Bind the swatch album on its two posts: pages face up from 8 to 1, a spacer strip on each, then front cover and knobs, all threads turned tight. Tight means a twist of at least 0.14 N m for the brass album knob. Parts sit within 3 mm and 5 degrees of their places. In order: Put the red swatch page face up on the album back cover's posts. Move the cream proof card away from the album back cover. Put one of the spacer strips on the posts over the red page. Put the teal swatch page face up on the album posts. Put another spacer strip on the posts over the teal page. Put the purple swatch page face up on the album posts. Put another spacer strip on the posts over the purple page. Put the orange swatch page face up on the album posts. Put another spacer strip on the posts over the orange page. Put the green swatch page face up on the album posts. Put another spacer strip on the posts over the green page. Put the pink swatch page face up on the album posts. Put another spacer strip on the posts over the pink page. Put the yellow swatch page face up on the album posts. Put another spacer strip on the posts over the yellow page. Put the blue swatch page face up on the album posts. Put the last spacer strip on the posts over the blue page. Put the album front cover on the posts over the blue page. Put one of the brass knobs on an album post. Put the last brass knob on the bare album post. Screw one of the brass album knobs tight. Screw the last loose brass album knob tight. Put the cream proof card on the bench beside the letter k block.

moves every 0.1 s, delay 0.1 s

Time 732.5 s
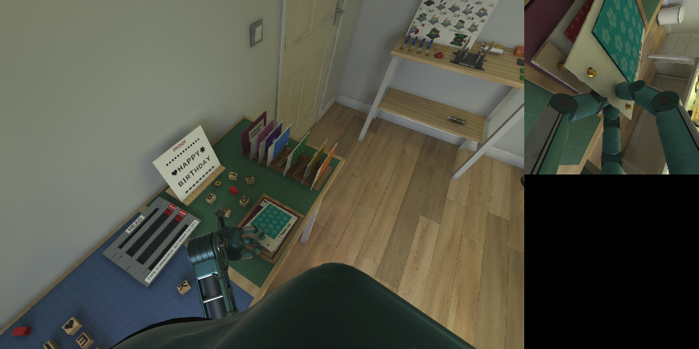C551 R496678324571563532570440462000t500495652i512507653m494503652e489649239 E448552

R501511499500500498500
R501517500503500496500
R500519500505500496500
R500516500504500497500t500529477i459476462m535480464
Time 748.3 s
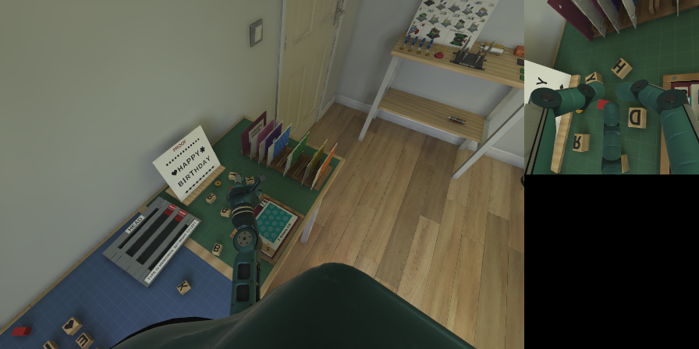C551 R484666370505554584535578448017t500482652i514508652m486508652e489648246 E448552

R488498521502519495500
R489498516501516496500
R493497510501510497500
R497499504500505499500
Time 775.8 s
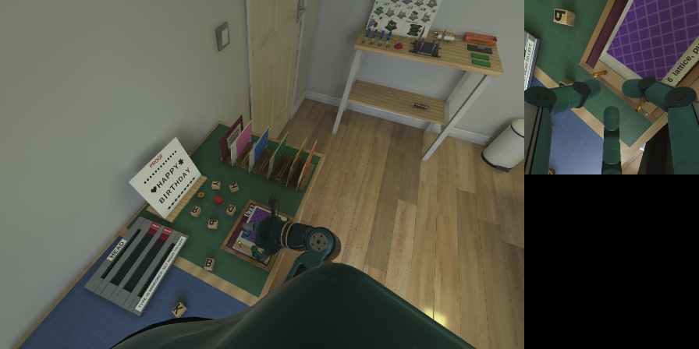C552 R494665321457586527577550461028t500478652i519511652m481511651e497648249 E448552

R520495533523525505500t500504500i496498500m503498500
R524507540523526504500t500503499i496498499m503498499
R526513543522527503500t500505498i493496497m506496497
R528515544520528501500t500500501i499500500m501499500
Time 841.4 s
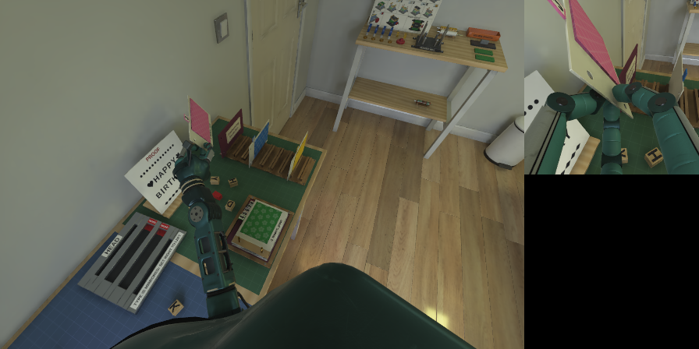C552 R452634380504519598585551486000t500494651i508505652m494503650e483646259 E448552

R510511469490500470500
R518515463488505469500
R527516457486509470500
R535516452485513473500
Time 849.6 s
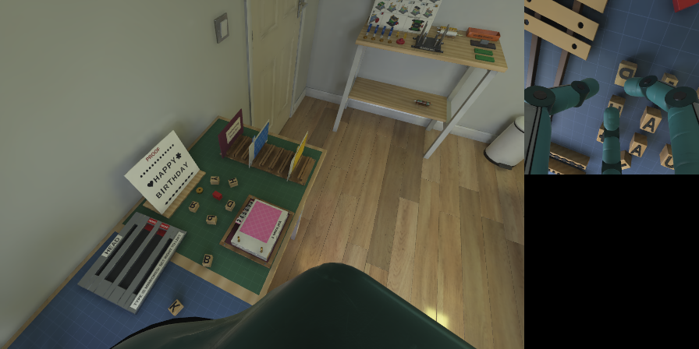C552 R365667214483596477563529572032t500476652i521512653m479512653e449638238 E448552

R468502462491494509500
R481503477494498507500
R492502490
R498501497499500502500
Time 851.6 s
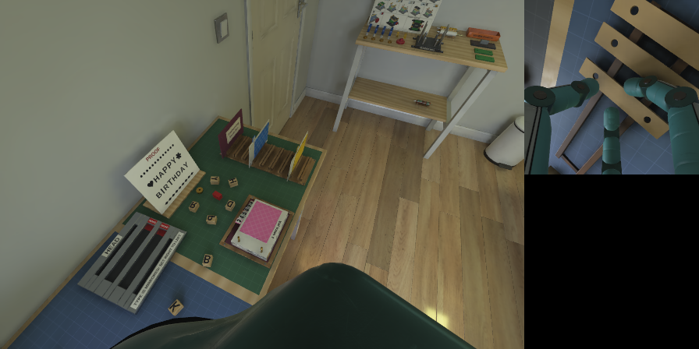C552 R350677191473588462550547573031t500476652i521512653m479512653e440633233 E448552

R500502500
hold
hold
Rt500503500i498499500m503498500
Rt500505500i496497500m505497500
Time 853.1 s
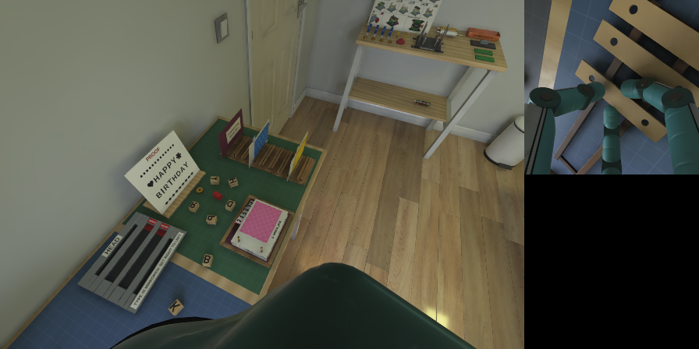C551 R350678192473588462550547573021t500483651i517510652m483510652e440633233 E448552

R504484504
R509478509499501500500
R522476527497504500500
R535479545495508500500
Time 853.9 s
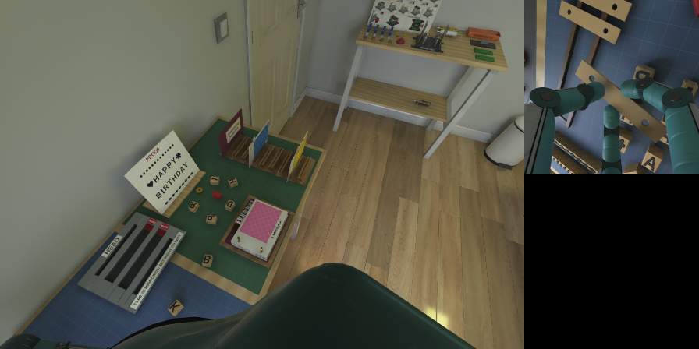C552 R370664217467585460561552560021t500483651i517510652m483510652e460643241 E448552

R547496555499512498500
R549496554499513499500
R550496554499514498500
R550496553500514498500
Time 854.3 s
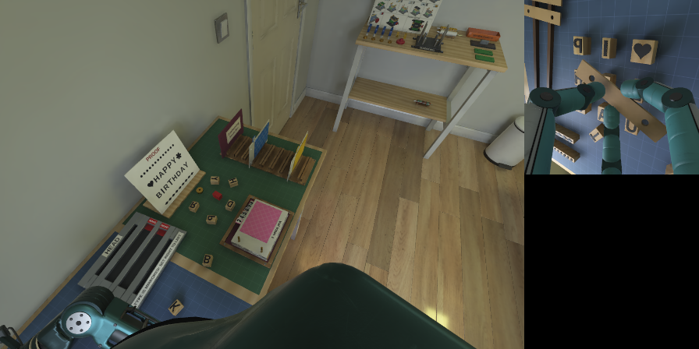C552 R390662240461585464571553546021t500483651i517510652m483510652e478648243 E448552

R551496552501514498500
R552496551501515498500
R553496550501517497500
R554496549502517497500
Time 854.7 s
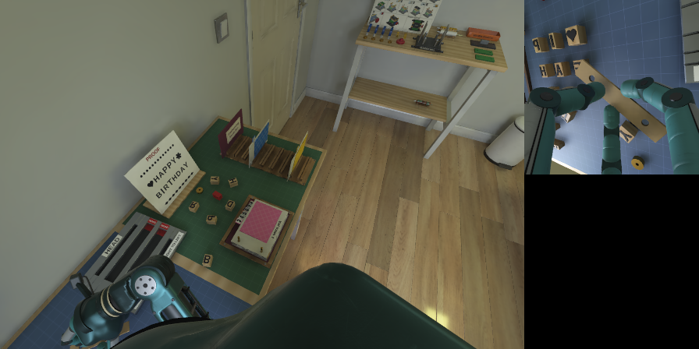C551 R410660262456586473581551530021t500483651i517510652m483510652e488649239 E448552

R555497548502517498500
R555496547502518498500
R556496546503518498500
R558496545503518498500
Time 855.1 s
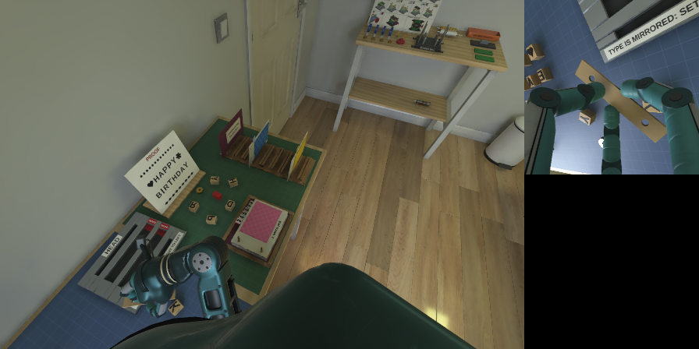C551 R433658282452587487587549509021t500483651i517510652m483510652e490649235 E448552

R560497544503518498500
R560498542503519498500
R561499539503519498500
R563501537503518498500
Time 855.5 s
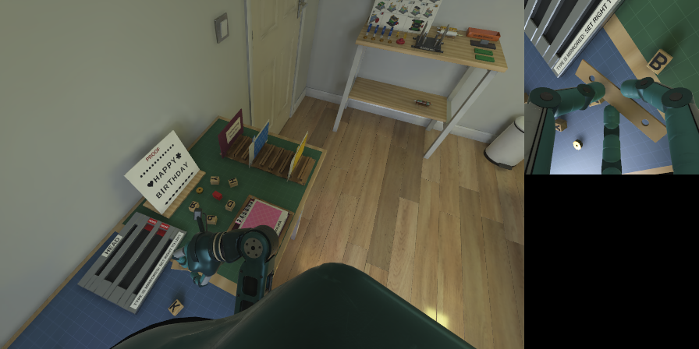C552 R457657301452588503587548488021t500483651i517510652m483510652e490649240 E448552

R565504535503518499500
R562508531502518499500
R547510522501514499500
R529510512500509500500
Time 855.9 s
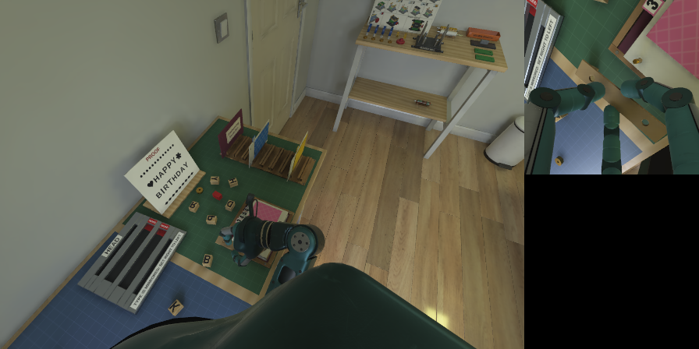C552 R483659314455588517582548468021t500483651i517510652m483510652e494648247 E448552

R513507505
hold
hold
hold
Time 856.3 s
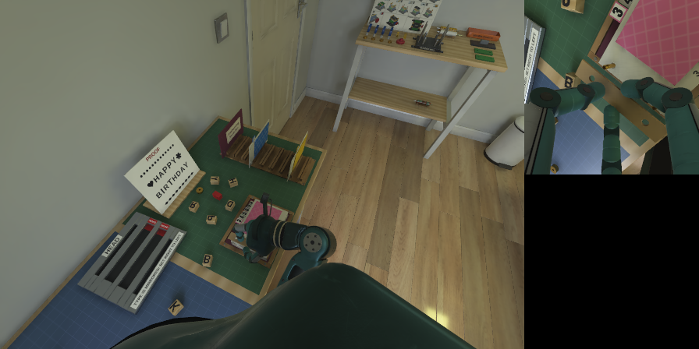C551 R488661317456588520580548464021t500483651i517510652m483510652e496648248 E448552

R503504506
R505507511499500500500
R504507509
R501506503
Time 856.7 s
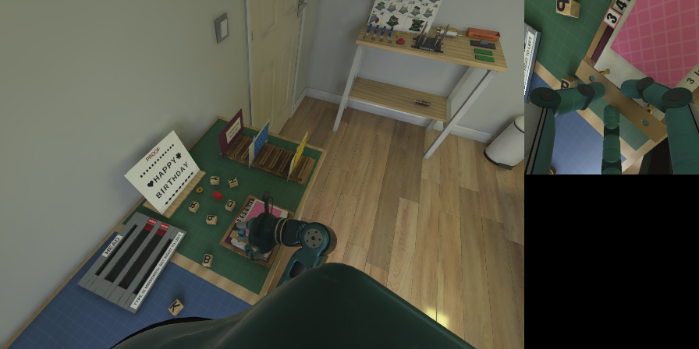C551 R489663319456588519580548463021t500483651i517510652m483510652e497648250 E448552

R500505500
R500505499
R500506500
R500507500
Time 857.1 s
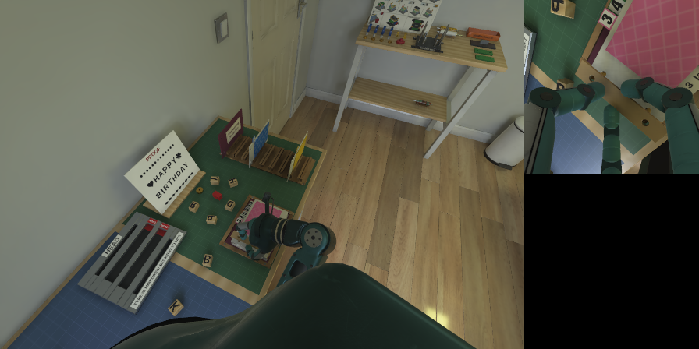C551 R489665320456588519580548463021t500483651i517510652m483510652e497648250 E448552

R500505500
hold
hold
hold
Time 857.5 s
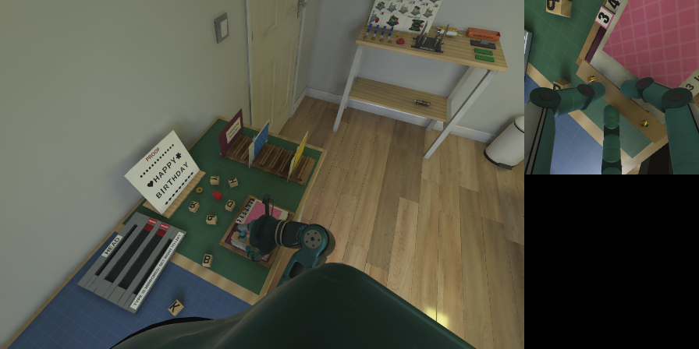C552 R489667319456588519580548463021t500483651i517510652m483510652e497648249 E448552

R499502500
R499504501499499501500
R500507501
R500507500
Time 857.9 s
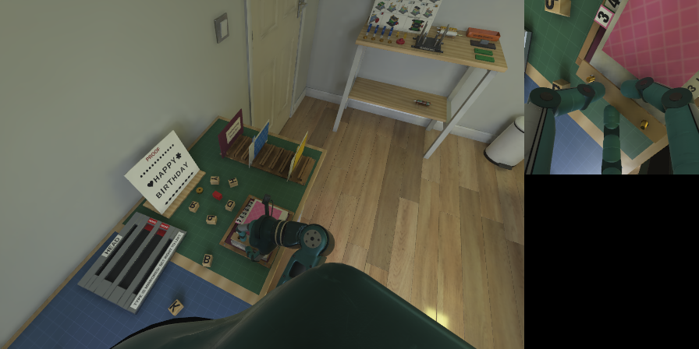C551 R489668320455588518580548463021t500483651i517510652m483510652e497648249 E448552

R500505500t500499501i497498499m503498499
Rt500496501i501500500m500500499
R500500500t500494501i503501500m498501500
Rt500495501i503502500m498501500
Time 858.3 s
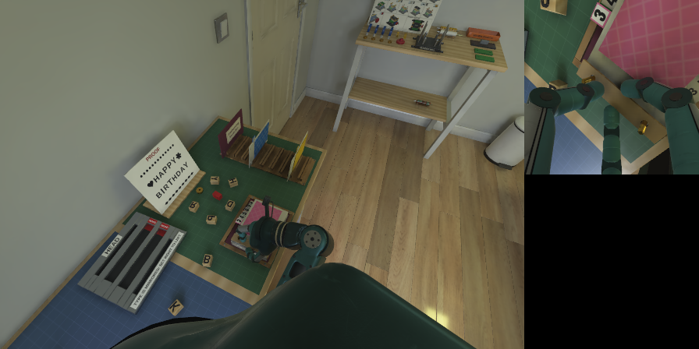C552 R489670320455588518580548463024t500481652i518510652m482511652e496648249 E448552

Rm498501501
Rt500496500i503502500m497502500
R501500499t500497500
R503499499m498501500
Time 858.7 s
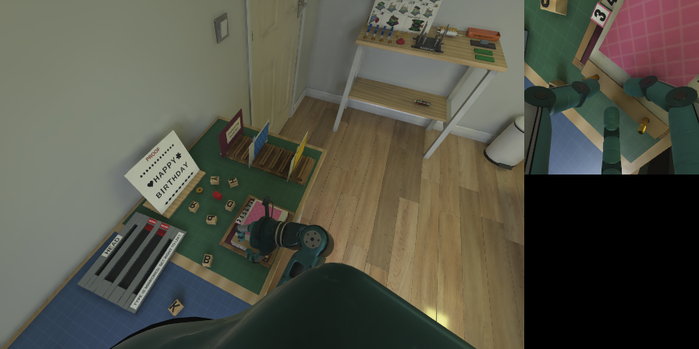C552 R489670320455588518580548464032t500476652i521512652m479512652e496648249 E448552

R504498499
R504495499
R504488498
R504481498t500502500i499499500m502499500
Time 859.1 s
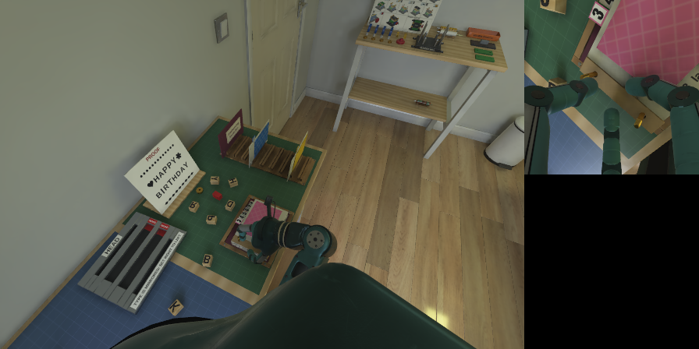C552 R491668319455588518580548463034t500475652i522513652m478513652e497648249 E448552

R504482498t500502499i498499499m503498498
R504484501501501500500t500504499i496497499m505497498
R501476516510508504500t500504500i497498500m503498500
R497468532519516508500t500503501i498499501
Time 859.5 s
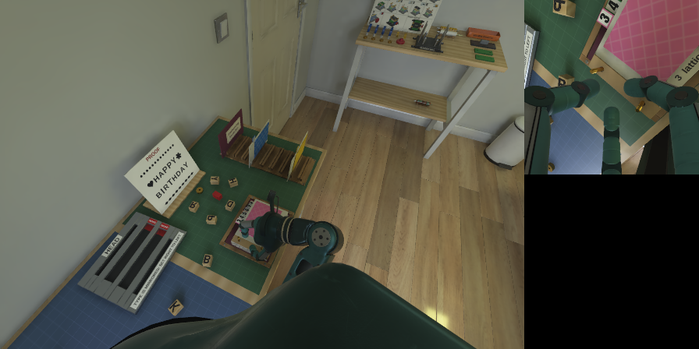C552 R492661319455587520579549463028t500477651i520511651m481511651e499647251 E448552

R493478546523521509500t500503501i498499501m502499501
R491495554524523509500i497498501
R490508556522524507500t500503499i497498499m503498499
R491513555520524505500t500501500i499499500m501499500
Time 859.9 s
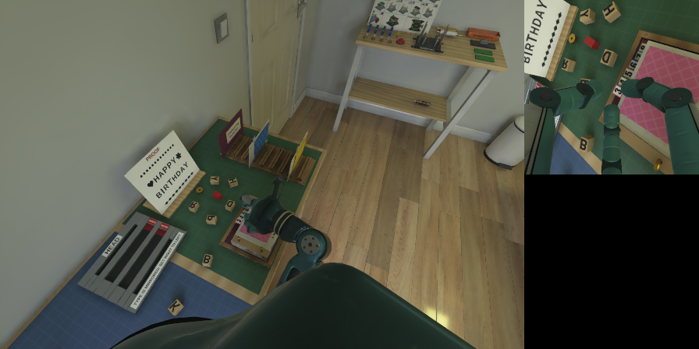C551 R489653340457568559560571462022t500481652i517510653m483510652e495648247 E448552

R492515552517524503500t500503499i497498498m502499499
R492514548514524501500t500504499i495497498m504498498
R492511545510525499500t500501500i499499500m501500500
R491508543507525498500t500498501i501501501m499501501
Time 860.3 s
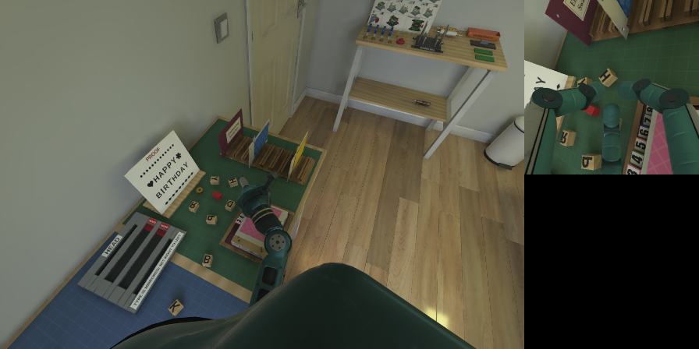C551 R486658362479551583543581461015t500484651i513508651m486508651e491649243 E448552

R490505539504524496500
R490502535501522495500i502501501
R490499531499521495500
R491497527497519495500
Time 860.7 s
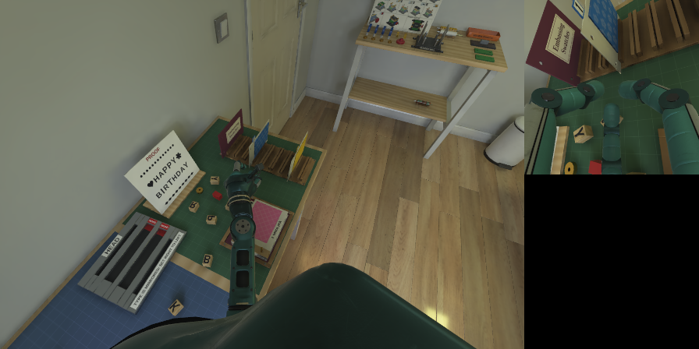C552 R484659378510548587533581452019t500482652i515509652m484509652e489648252 E448552

R492496520497515496500
R495497512497510498500
R497498505
R499499501
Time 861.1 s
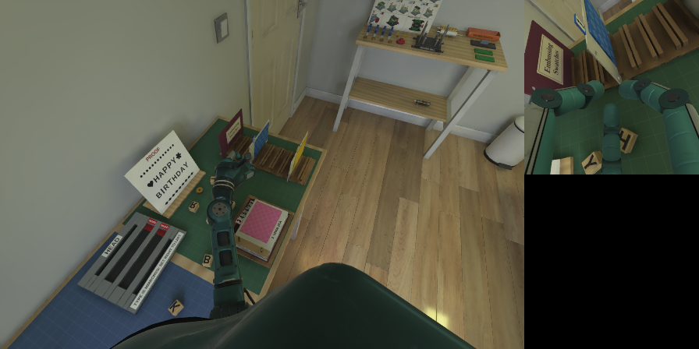C552 R481657386529550582527578443020t500482653i516509652m484509652e484645263 E448552

R500500499500500500500
hold
R500500500 B499500500
B491500497
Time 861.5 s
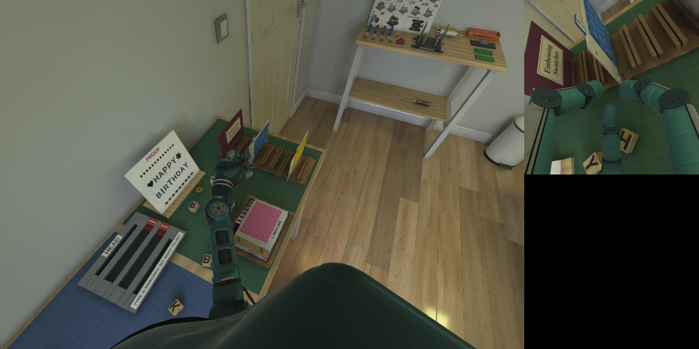C551 R481657386529550582526578443020t500482653i516509652m484509652e484644264 E448552

B476500493
B459500488
B449501485
B447501484
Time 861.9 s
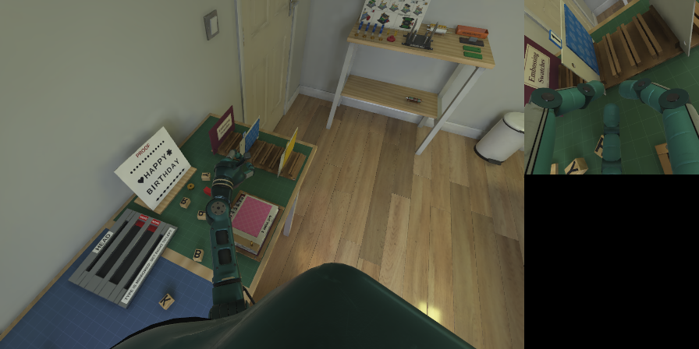C552 R482658385529550581527577443020t500482653i516509652m484509652e483644264 E448552

B454501487
B466500492
B484500496
hold
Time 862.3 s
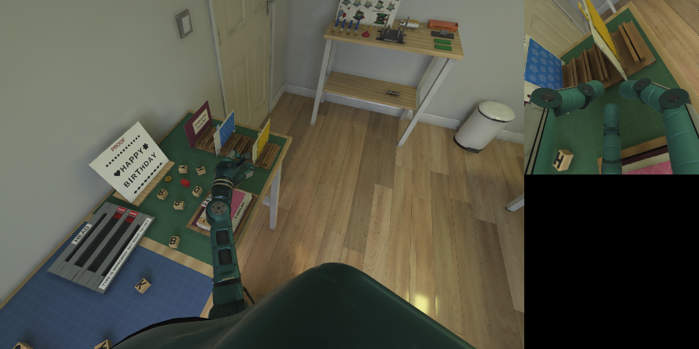C551 R480657386529550582526578443020t500482653i516509652m484509652e481644266 E448552

hold
hold
hold
hold
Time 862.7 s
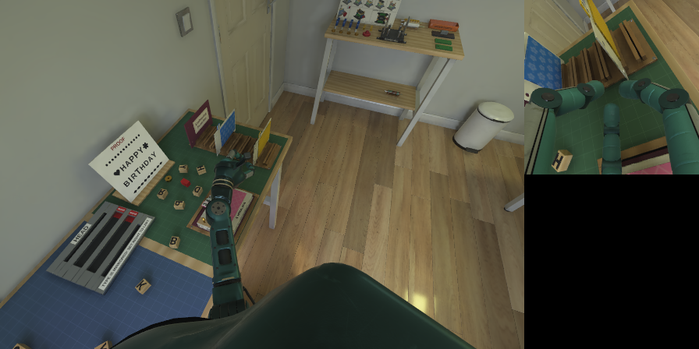C552 R481658385529550582527578443020t500482653i516509652m484509652e484644263 E448552

R504506506501501500500
R506513515501502500500
R508512518500501500500
R508507516499499500500
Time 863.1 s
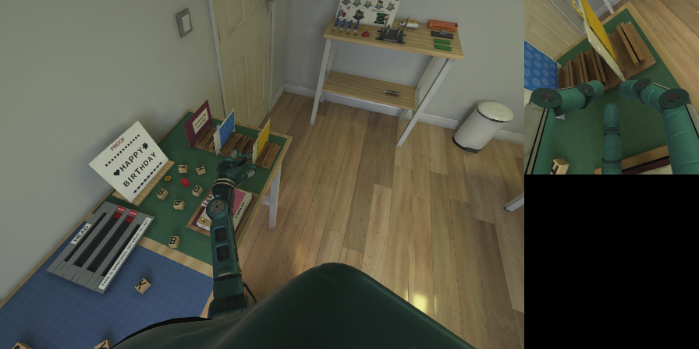C551 R483660390530549582526578443020t500482653i516509652m484509652e483643267 E448552

R506503508
hold
hold
R499500500
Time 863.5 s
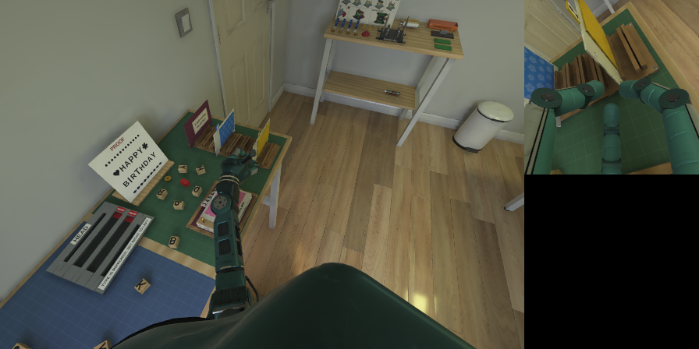C551 R485662392529550582526578443020t500482653i516509652m484509652e484642271 E448552

hold
R500500501
hold
hold
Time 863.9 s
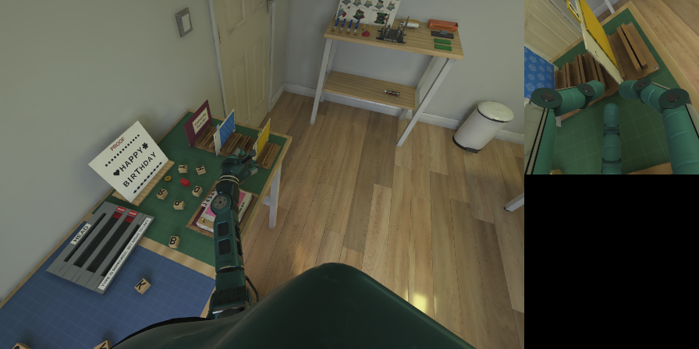C552 R485662393529550582526578443020t500482653i516509652m484509652e484642270 E448552

hold
R499499500
hold
hold
hold
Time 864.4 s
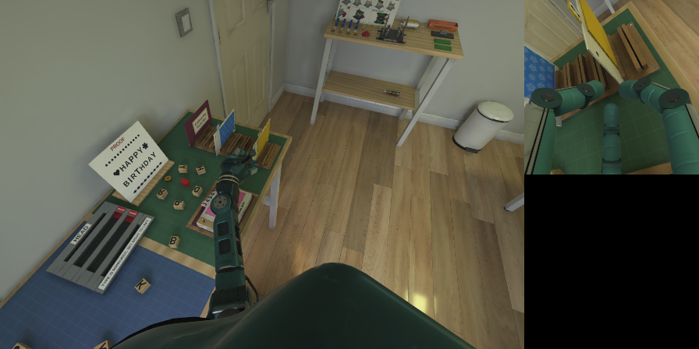C552 R485662393529550582526578443020t500482653i516509652m484509652e484642270 E448552

R505506511
R509513522
R510515526
R508514522t500501500i499500500
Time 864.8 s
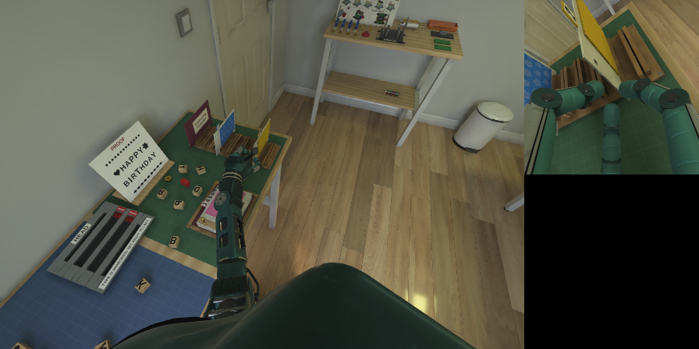C551 R487665399530550581526578443020t500482653i516509652m484509652e484640276 E448552

R505509515t500505500i496498500m503498500
R502505508
R500502503t500505500i496498500m504498500
R500500501t500505500i496498500m504498500
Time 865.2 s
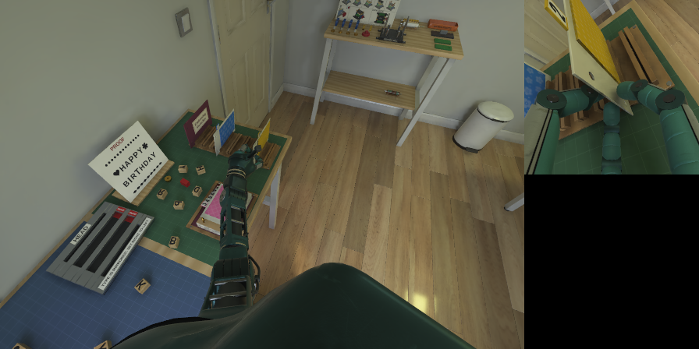C552 R489668404529550582526578443013t500486653i513507652m487508652e484635284 E448552

Rt500505500i496498500m504498500
Rt500505500i496498500m504498500
Rt500505500i499500500m504498500
Rt500505499m504498500
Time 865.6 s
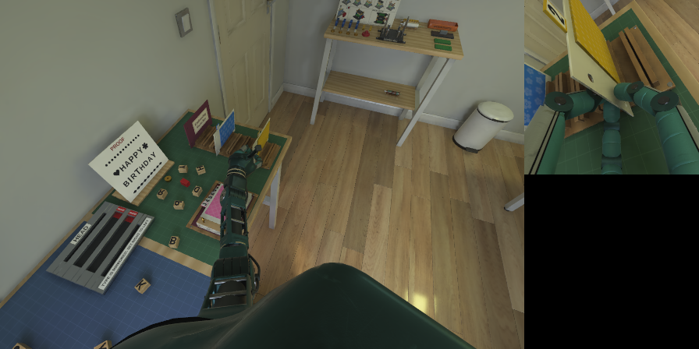C552 R489668404529550582526578443005t500491653i510506653m491505652e484635284 E448552

Rm504498500
Rt500502499m505497500
R500501500t500511494i487492492m511493492
Rt500523486i472484480m525485479
R500501500t500532475i462478464m535480463
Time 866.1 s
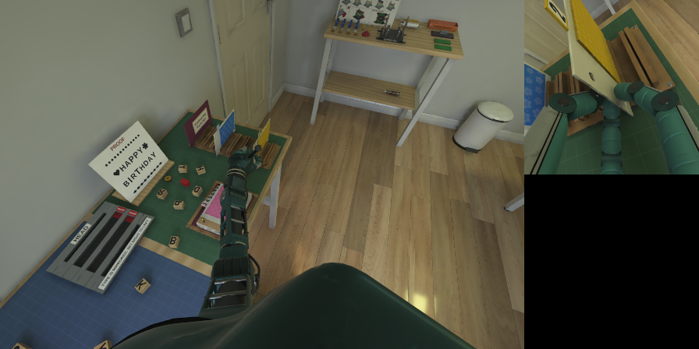C552 R489668404529550582526578443000t500493653i510505652m494504653e484635284 E448552

Rt500532475i463479464m535480463
R500501500m535480464
Rt500531476m534480465
R499499499
R498494496
R496488492
